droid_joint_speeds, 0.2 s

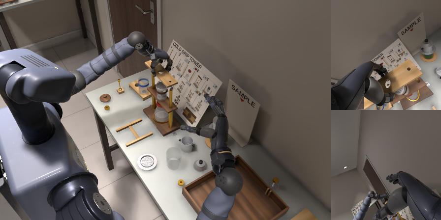R joints 28 31 -5 116 108 -50 28, 470 -98 570, -24 97 -5, 87 24 43, 96, tips 15 -12 123, 21 106 124, 4 106 125, -13 107 122, -28 104 102. L joints 42 43 -17 93 42 -86 16, 617 368 332, -1 0 -100, -100 -3 1, 50, tips 15 -14 124, 24 -79 125, 7 -79 125, -10 -42 56, -22 -41 51. Torso joints 830. Base. Camera 70 -591 1251, 35 59 -73, 86 -51 0

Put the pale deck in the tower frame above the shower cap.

[0.00, 0.00, 0.00, -0.01, 0.01, -0.01, -0.01, 0.00, 0.000, 0.000, 0.000, 0.000, 0.000, 0.000, 0.000, 0.000, 0.000, 0.000, 0.000, 0.000, 0.000, 0.000, 0.000, -0.09, -0.04, -0.02, -0.06, -0.06, 0.14, -0.01, 0.64, 0.000, 0.000, 0.000, 0.000, 0.000, 0.000, 0.000, 0.000, 0.000, 0.000, 0.000, 0.000, 0.000, 0.000, 0.000, 0.000, 0.000, 0.000, 0.00]
